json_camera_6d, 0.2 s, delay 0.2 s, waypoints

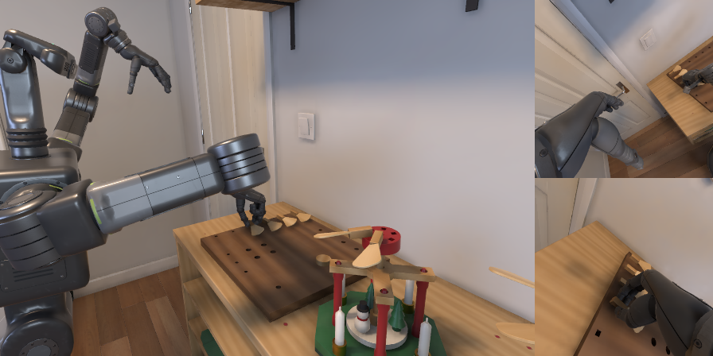R -50 136 973, 4 96 27, 85 -18 49, 8, tips 15 35 124, 24 58 125, 6 56 126, -10 41 57, -21 41 52. L -377 -283 1007, 4 96 27, -86 17 -49, 96, tips 15 12 123, 21 -106 124, 4 -106 125, -13 -107 122, -28 -104 102. Base. Camera 437, -4 -96 -27
{"right": {"position": [-0.050, 0.136, 0.973], "rotation": [-0.522, -0.210, 0.827, 0.852, -0.176, 0.493], "gripper": 0.008, "thumb": [0.015, 0.035, 0.124], "index": [0.024, 0.058, 0.125], "middle": [0.006, 0.056, 0.126], "ring": [-0.010, 0.041, 0.057], "little": [-0.021, 0.041, 0.052]}, "left": {"position": [-0.377, -0.283, 1.007], "rotation": [0.516, 0.208, -0.831, -0.855, 0.173, -0.488], "gripper": 0.096, "thumb": [0.015, 0.012, 0.123], "index": [0.021, -0.106, 0.124], "middle": [0.004, -0.106, 0.125], "ring": [-0.013, -0.107, 0.122], "little": [-0.028, -0.104, 0.102]}, "base": [0.000, 0.000, 0.000]}

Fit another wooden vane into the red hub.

{"right": {"position": [-0.051, 0.110, 0.964], "rotation": [-0.517, -0.211, 0.829, 0.855, -0.177, 0.488], "gripper": 0.000, "thumb": [0.016, 0.047, 0.120], "index": [0.023, 0.053, 0.123], "middle": [0.006, 0.049, 0.123], "ring": [-0.010, 0.041, 0.057], "little": [-0.021, 0.042, 0.051]}, "left": {"position": [-0.378, -0.283, 1.007], "rotation": [0.517, 0.211, -0.830, -0.855, 0.174, -0.489], "gripper": 0.096, "thumb": [0.015, 0.012, 0.123], "index": [0.021, -0.106, 0.124], "middle": [0.004, -0.106, 0.125], "ring": [-0.013, -0.107, 0.122], "little": [-0.028, -0.104, 0.102]}, "base": [0.000, 0.000, 0.000]}
